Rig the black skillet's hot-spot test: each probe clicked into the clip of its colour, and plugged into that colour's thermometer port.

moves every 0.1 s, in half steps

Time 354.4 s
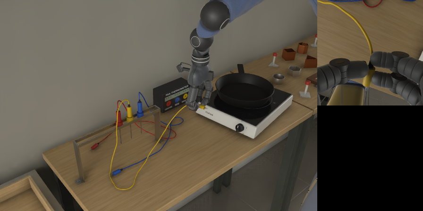C533 R536672518500600499557501582002t500486657i515509660m485513660e628553568

R494470547503576499500e523506512
R494478547503576499500e519508512
R496484548503576499500e516514515
R496492548501576498500e515520517
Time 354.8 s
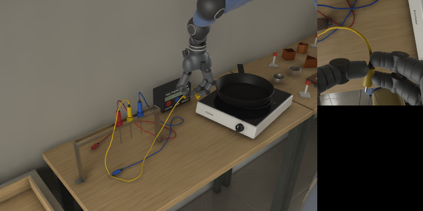C533 R534667528500600499590500544002t500486658i515509660m485513660e632555571

R495498550502576501500e512522518
R495504550503576499500e510524519
R498510549501576498500e508526518
R498516549501576498500e508530518
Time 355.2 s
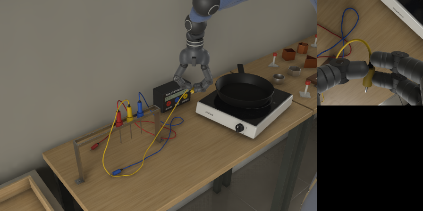C533 R533668539501600499599499488002t500486658i515509660m485513660e635560574

R498520549503576499500e507530520
R498526547502576501500e505522515
R498532547502576501500e504508506
R500536548503576499500e503514508
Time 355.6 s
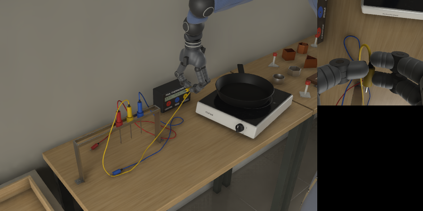C533 R533675552501600499572499431002t500486658i515509660m485513660e636563577

R503542546503576499500e503532519
R505548545502576501500e505544524
R505548545502576501500
R508550544503576499500
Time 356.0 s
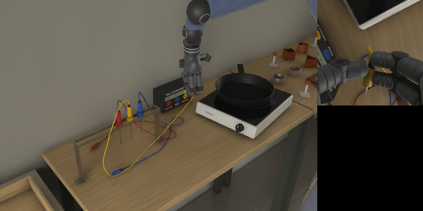C533 R533685562500600499523499403002t500486658i515509660m485513660e637571581

R509550541501576498500
R510550539500576500500e508548523
R513550538502576501500e513542521
R518548535502576501500e516542519
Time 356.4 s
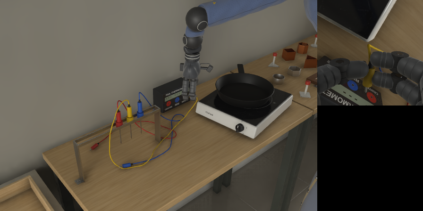C533 R535696572501600499466499406002t500486658i515509660m485513660e638580585

R521544532503572499500
R523536529503560499500
R521528522502542501500
R517518511500522500500
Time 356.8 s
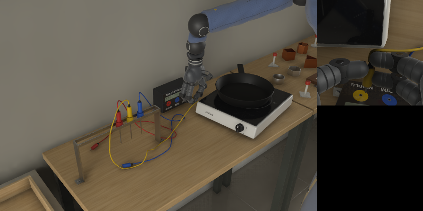C533 R539704578501600499431500428002t500486658i515508659m485513660e642588589

hold
R500496496502500501500
hold
hold
